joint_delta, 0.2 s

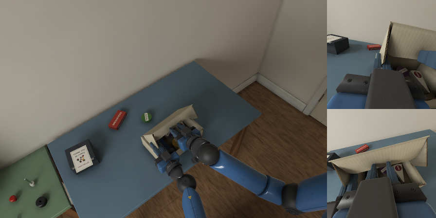R joints -31 8 103 -35 -53 35, 624 -3 159, 92 3 -40, 3 -100 0, 30. L joints -20 -1 92 -82 -24 82, 632 109 121, 100 6 -4, 6 -100 -1, 7. Torso joints 639. Base. Camera 165 273 1000, 55 -27 -79, -53 -84 -8

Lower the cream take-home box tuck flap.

R491504581566356433500 L502497500489507510494
